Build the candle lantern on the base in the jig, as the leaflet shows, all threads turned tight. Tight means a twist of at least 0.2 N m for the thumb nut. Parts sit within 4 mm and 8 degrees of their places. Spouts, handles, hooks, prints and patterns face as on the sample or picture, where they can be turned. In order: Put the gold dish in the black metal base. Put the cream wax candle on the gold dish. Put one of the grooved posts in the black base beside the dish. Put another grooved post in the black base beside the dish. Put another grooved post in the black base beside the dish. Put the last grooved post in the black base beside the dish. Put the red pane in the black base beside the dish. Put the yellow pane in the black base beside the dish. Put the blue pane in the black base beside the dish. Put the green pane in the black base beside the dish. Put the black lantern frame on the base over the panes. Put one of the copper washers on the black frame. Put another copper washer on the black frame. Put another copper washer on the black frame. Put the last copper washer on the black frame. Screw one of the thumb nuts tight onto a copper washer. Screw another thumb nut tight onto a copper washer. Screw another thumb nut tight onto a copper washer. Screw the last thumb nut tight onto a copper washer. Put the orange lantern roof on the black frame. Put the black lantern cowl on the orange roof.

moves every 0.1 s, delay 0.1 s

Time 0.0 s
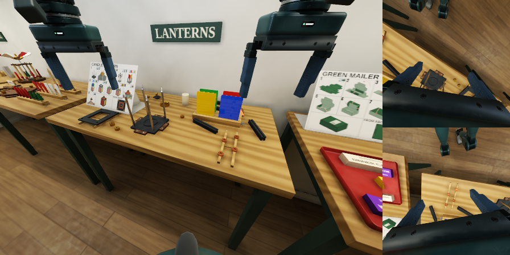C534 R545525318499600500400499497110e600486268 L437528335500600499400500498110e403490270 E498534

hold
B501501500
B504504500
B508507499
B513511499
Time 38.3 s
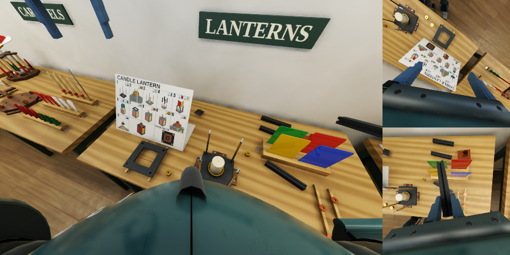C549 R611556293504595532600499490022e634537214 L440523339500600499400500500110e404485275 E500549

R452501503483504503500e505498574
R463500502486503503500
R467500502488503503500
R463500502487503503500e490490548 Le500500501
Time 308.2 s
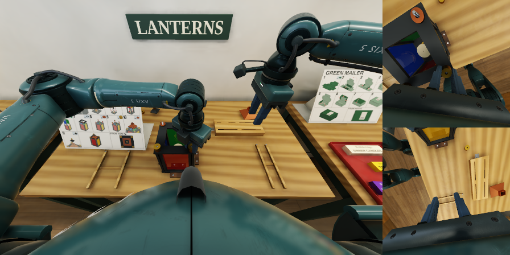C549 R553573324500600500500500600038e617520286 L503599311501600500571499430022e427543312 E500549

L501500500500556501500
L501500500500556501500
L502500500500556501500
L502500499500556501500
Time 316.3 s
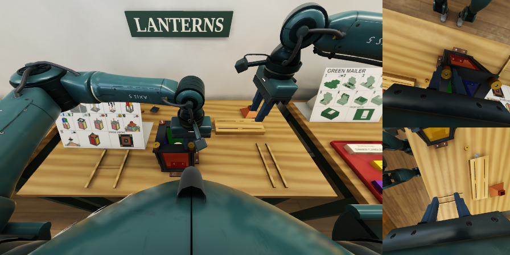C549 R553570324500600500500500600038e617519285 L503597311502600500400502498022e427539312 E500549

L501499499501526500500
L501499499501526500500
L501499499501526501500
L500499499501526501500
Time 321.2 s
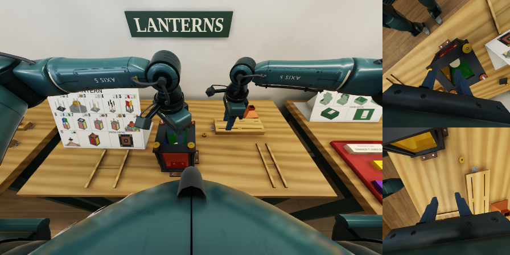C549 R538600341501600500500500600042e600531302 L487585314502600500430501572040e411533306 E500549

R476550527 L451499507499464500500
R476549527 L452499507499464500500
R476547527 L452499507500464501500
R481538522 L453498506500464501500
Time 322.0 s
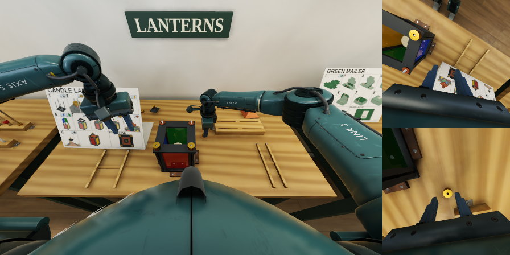C549 R522635360501600500500500600042e572552312 L446584320500600500403500475040e380534279 E500549

L449498508500471501500
L458498506500480501500
L471498504500488500500
L485499502500494500500
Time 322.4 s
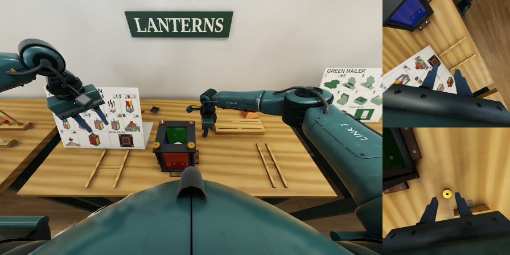C549 R522634360501600500500500600042e572552312 L421583323500600499427500432040e373535266 E500549

hold
L500500501
hold
R500502500
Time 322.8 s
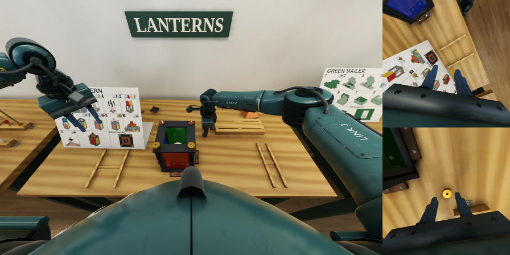C549 R522634360501600501500499600042e572552312 L417583324500600499431500428040e372536264 E500549

R500510502
R499518503
R499519502
R500515500
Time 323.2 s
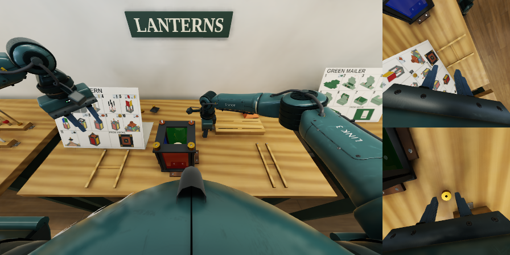C549 R522639361501600500500500600042e570555312 L417583324500600499430500428040e372536264 E500549

R500507500
R500502500
hold
hold
R500500500500501500460
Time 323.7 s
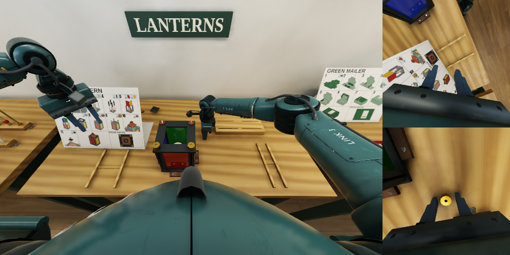C549 R522643361501600501500499600042e568557311 L417583324500600499430500428040e373536264 E500549

R500500500500501500460
R500500500500500500462
hold
hold
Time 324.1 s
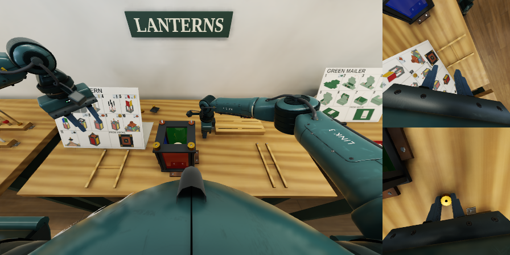C549 R522643361501600501500499600023e568557311 L417583324500600499430500428040e373536264 E500549

hold
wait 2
R500494500
R500487500
R499475500500496500500
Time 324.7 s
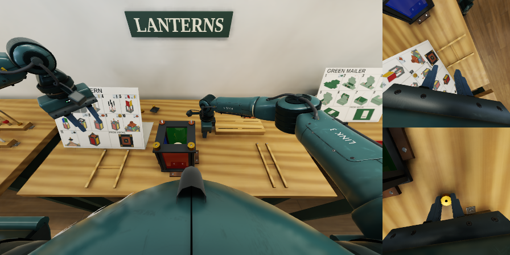C549 R522641361501600501500499600022e569557311 L417583324500600499430500428040e373536264 E500549

R497464498500490500500
R494454494499481500500
R491448490499473500500
R488446488500468500500
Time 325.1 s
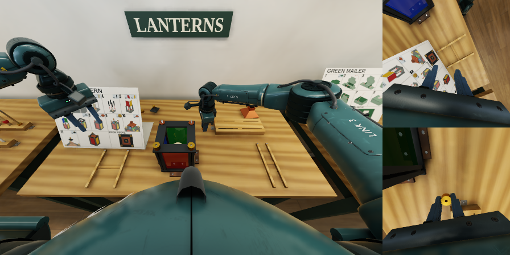C549 R520627360501600500485500599022e573548312 L417583324500600499430500428040e373536264 E500549

R487446487500465500500e503468500 Le500499500
R486447486499465500500
R485449485499466500500
R484458484500472500500
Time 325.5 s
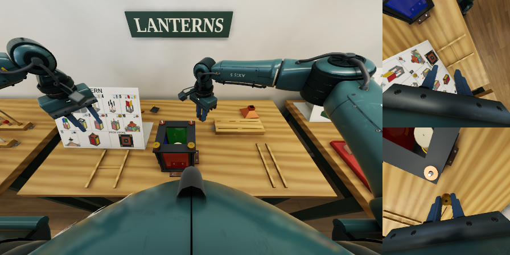C549 R513600354500600500433500574022e575535313 L417583324500600499430499428040e373535264 E500549

R483469484500480500500
R484486485499486500500
R486500487499491500500 L500500500
R492504493500496500500
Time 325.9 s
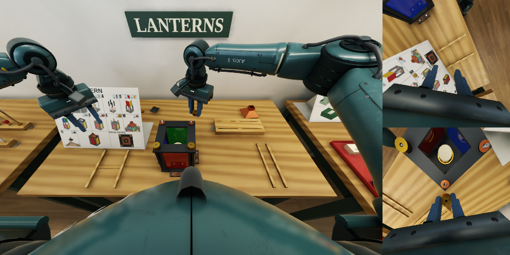C549 R506590347500600500415500552022e572528312 L417583324500600499430500428040e373535264 E500549

hold
hold
hold
R500501499
R499501497
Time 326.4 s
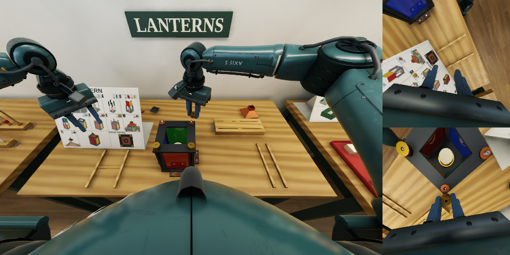C549 R505590346500600500414500550022e571529313 L417583324500600499430500428040e373535264 E500549

R498502496
R498502496
R498502496
R498502496
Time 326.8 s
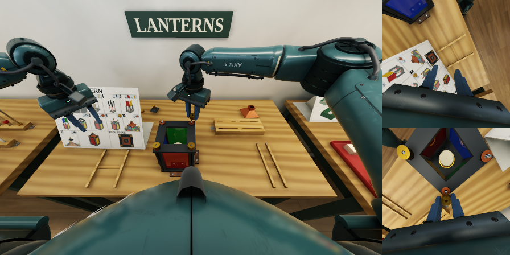C549 R504591344500600500414500551022e571529313 L417583324500600499430500428040e373535264 E500549

R498502496
R498502497
R498502498
R499504499
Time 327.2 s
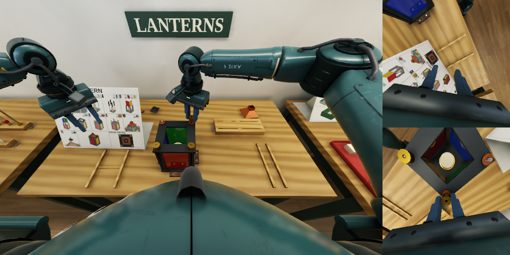C549 R503592343500600500414500551022e571529313 L417583324500600499430500428040e373535264 E500549

R500505500
R500506500
R500506500
R500505500
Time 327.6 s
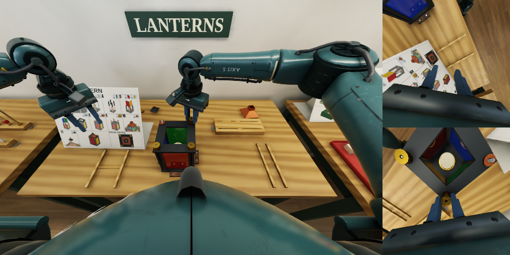C549 R503594343500600500414500550022e571530313 L417583324500600499430500428040e373535264 E500549

R500504500
R500500500
hold
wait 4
R500500499500503500500
